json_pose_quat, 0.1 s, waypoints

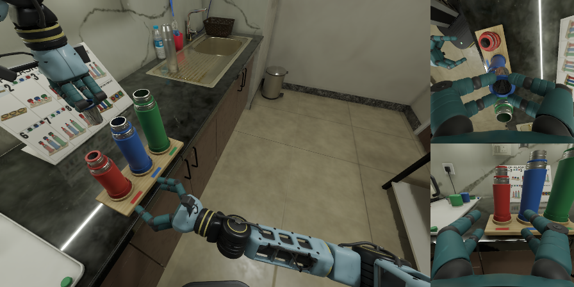R 340 153 937, 43 90 0, 90 -43 0, 69, tips 19 -42 131, 19 43 132, -19 42 131, -19 -43 132. L 471 280 1126, -1 1 -100, 63 78 0, 15, tips 19 15 108, 19 -16 108, -19 -16 108, -19 16 108. Base. Camera 133 -1 1367, 68 -2 -74, -3 -100 0
{"right": {"position": [0.340, 0.153, 0.937], "rotation": [0.377, -0.597, -0.376, -0.600], "gripper": 0.069, "thumb": [0.019, -0.042, 0.131], "index": [0.019, 0.043, 0.132], "middle": [-0.019, 0.042, 0.131], "ring": [-0.019, -0.043, 0.132]}, "left": {"position": [0.471, 0.280, 1.126], "rotation": [0.008, -0.333, -0.943, -0.002], "gripper": 0.015, "thumb": [0.019, 0.015, 0.108], "index": [0.019, -0.016, 0.108], "middle": [-0.019, -0.016, 0.108], "ring": [-0.019, 0.016, 0.108]}, "base": [0.000, 0.000, 0.000]}

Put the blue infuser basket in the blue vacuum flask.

{"right": {"rotation": [0.377, -0.597, -0.377, -0.600], "middle": [-0.019, 0.043, 0.132]}, "left": {"position": [0.489, 0.245, 1.123], "rotation": [0.001, -0.333, -0.943, 0.003], "gripper": 0.000, "thumb": [0.019, 0.014, 0.107], "index": [0.019, -0.013, 0.107], "middle": [-0.019, -0.014, 0.107], "ring": [-0.019, 0.012, 0.106]}}
